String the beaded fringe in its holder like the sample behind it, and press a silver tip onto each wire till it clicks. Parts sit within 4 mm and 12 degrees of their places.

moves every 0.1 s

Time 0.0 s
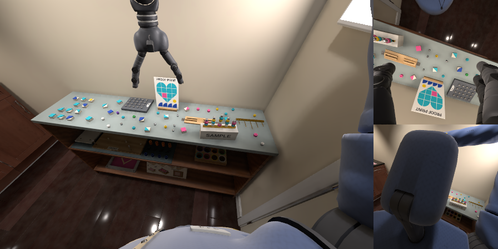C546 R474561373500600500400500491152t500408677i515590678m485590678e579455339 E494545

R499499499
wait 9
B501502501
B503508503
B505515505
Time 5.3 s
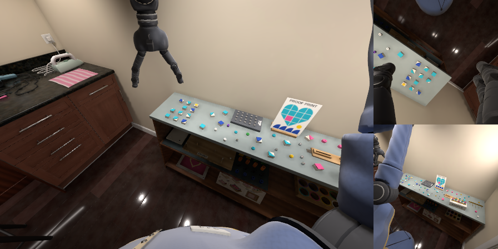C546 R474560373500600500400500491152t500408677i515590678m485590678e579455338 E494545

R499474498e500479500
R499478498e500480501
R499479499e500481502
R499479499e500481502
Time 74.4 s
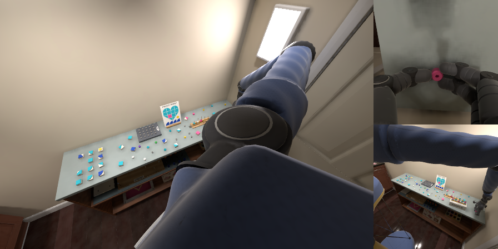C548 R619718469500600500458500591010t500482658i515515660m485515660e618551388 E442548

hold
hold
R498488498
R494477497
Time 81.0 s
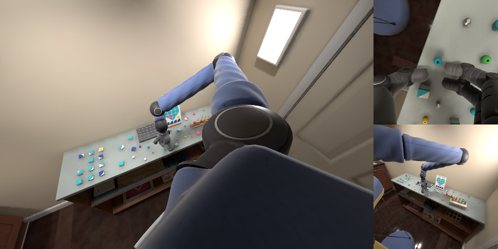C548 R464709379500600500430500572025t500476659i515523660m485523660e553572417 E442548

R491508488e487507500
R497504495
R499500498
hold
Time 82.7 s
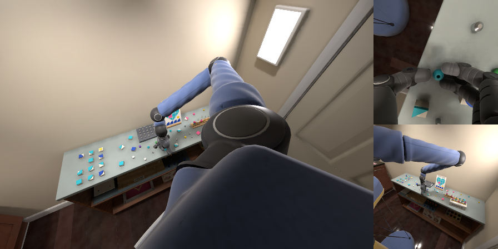C548 R463718378500600500430500571014t500482659i515518660m485518660e549577417 E442548

Rt500503500i500495500m500495500
Rt500499500i500495500m500495500
Ri500500501m500499500
Rt500501499i500500499m500499499
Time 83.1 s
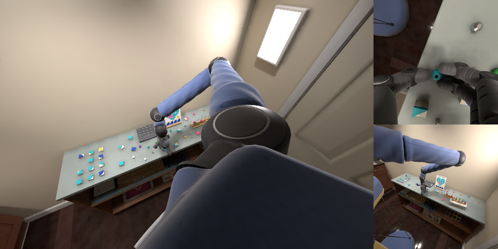C548 R463718379500600500430500571009t500482659i515514660m485513660e549577417 E442548

Rt500503498
Ri500499499m500499499
Rt500503499
hold
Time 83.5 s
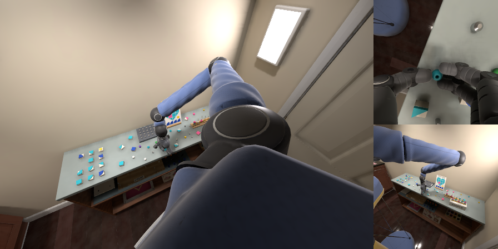C548 R463718378500600500430500571008t500483658i515514659m485513660e549577417 E442548

hold
R502490500
R505480504500501500500
R515475514500503500500
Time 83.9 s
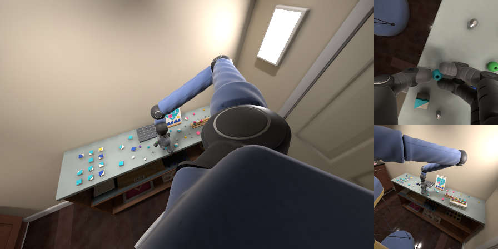C548 R465713380500600500430500572008t500483658i515514659m485514660e552575417 E442548

R525476524500505500500
R533480532500508500500
R538485537500509500500e546481490
R539489539500509499500e544480490
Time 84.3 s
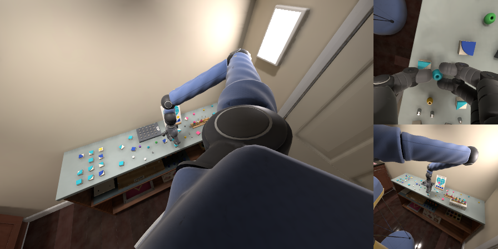C548 R480706395500600500439500580008t500483658i515514659m485514660e570566413 E442548

R539489540500509499500
R539488539500509500500
R539488538501509500500
R540488539501509500500
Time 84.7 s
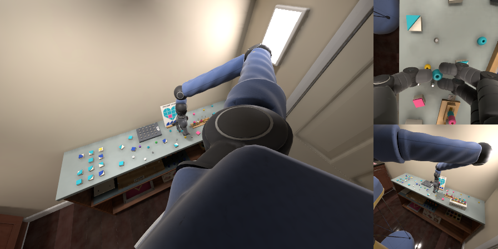C548 R497701413500600500451500587008t500483658i515514659m485514660e588559407 E442548

R540489539501509500500
R539488540501509500500
R539488540501509499500
R538488538500509499500
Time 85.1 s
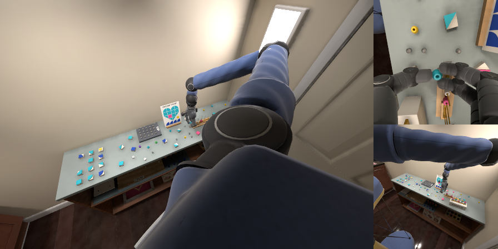C548 R515697431500600500463500593008t500483658i515514659m485514660e601554400 E442548

R535489535500508500500
R531493530501507500500
R525497524501506500500
R518500517e503503498
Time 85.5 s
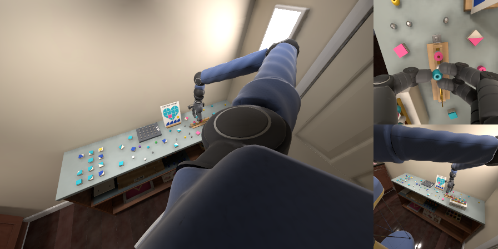C548 R527695444500600500473500596008t500483658i515514659m485514660e607551396 E442548

R511502510501502499500
R505501504
R501499500
hold
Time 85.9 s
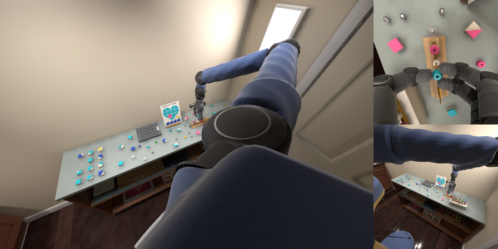C548 R530695446500600500474500597008t500483658i515514659m485514660e608551395 E442548

hold
hold
hold
R500505498
R500512498
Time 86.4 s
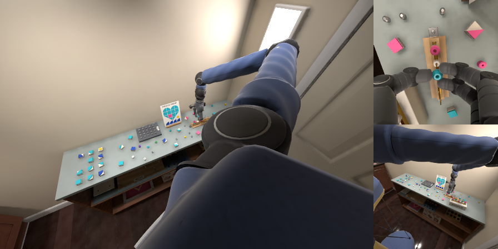C548 R529697446501600500474500597008t500483658i515514659m485514660e607551396 E442548

R500519498
R500522499
R501519498
R500514498500500501500
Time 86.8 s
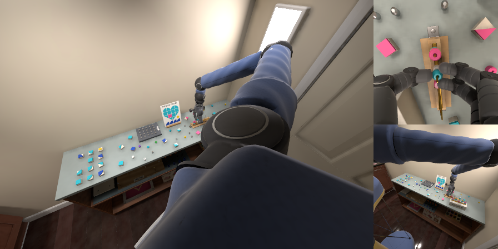C548 R529706445501600500474500597008t500483658i515514659m485514660e604554398 E442548

R500506499
hold
R501498498
hold
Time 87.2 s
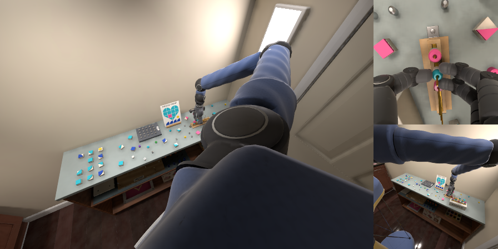C548 R529707445500600500474500597008t500483658i515514659m485514660e603554399 E442548

Rt500501500m500498499
Ri500499500m500499500
R500497499t500499500i500501500m500501500
Rt500498500i500502500m500502500
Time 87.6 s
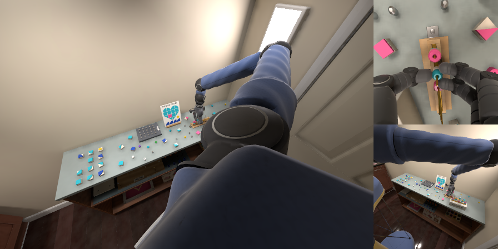C548 R529707445500600500474500597010t500483658i515515660m485514660e603554399 E442548

R500496498t500497500i500504500m500504500
R500490498t500496500i500505500m500505500
R500482497t500495500i500505500m500506500
R495473490i500504500
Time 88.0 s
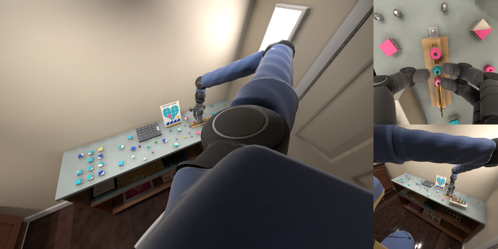C548 R530703445500600500474500597018t500478658i515519660m485519660e605553397 E442548

R487467481500498500500m500503500
R479478470500497500500
R471497460500496500500
R467509455499495499500
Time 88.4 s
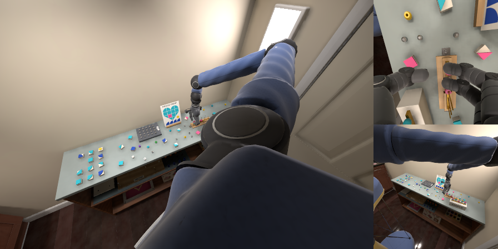C548 R518696431500600501469499595023t500476658i515522660m485522660e606552397 E442548

R467513455499495499500
R470514457500496500500
R473514458500496501500
R478515466500496501500e479509511
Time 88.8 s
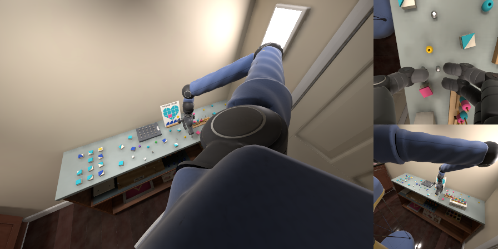C548 R506703413500600500463500593023t500476658i515522660m485522660e597557402 E442548

R484516474500497500500e478508512
R490514484e483506508
R493513490
R498506495
